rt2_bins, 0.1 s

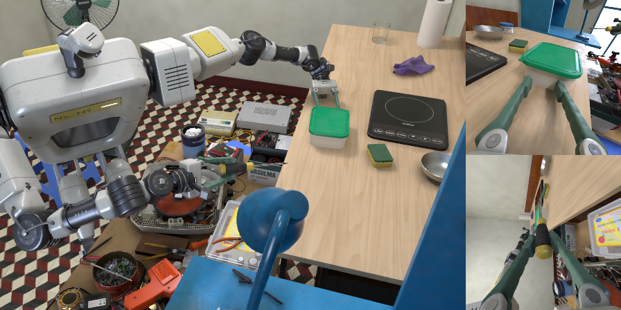R 492 313 146, -15 96 -24, 35 -17 -92, 28. L 260 873 29, 87 -42 -27, -43 -90 0, 50. Camera 1375 -150 988, -69 37 -62, 47 88 0

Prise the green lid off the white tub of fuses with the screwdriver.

0 128 128 128 128 128 128 255 130 123 128 128 128 128 153
